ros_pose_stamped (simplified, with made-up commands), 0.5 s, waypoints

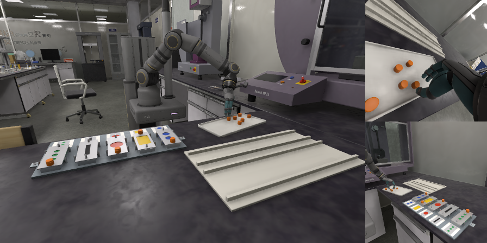R 439 292 841, 5 -4 -100, 77 -64 7, 26, tips 12 20 104, 18 58 105, 3 60 105. Base. Camera 1146 -219 1112, -87 34 -35, 37 93 -1
pose: {position: {x: 0.4391, y: 0.2921, z: 0.8412}, orientation: {x: 0.905, y: 0.423, z: 0.014, w: 0.031}}
gripper: {position: 0.0264}
thumb: {thumb_x: 0.0125, thumb_y: 0.0201, thumb_z: 0.1041}
index: {index_x: 0.0183, index_y: 0.0584, index_z: 0.1052}
middle: {middle_x: 0.0032, middle_y: 0.0596, middle_z: 0.1051}
base: {forward: 0.0000, left: 0.0000, turn_left: 0.000}

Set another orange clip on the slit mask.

pose: {position: {x: 0.4420, y: 0.2928, z: 0.8195}, orientation: {x: 0.905, y: 0.423, z: 0.014, w: 0.031}}
gripper: {position: 0.0263}
thumb: {thumb_x: 0.0126, thumb_y: 0.0195, thumb_z: 0.1041}
index: {index_x: 0.0182, index_y: 0.0585, index_z: 0.1052}
middle: {middle_x: 0.0033, middle_y: 0.0597, middle_z: 0.1050}
base: {forward: 0.0000, left: -0.0001, turn_left: 0.000}
